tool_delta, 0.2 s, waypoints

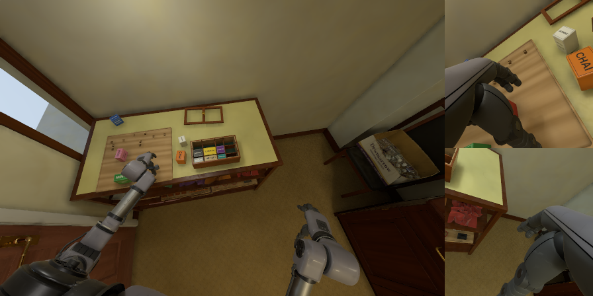R 318 680 23, 0 100 0, 34 0 94, 96, tips 15 -12 123, 26 105 124, 5 106 125, -16 106 122, -40 102 103. L -390 799 318, 0 100 0, 29 0 -96, 92, tips 15 7 124, 25 -100 125, 5 -100 125, -11 -40 66, -27 -38 59. Base. Camera 1783, 0 88 47, 100 0 0

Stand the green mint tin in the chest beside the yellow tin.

R500500500500500500500t500500500 L457497502500500466499t500500500i500500500m500500500r500500499l500500499
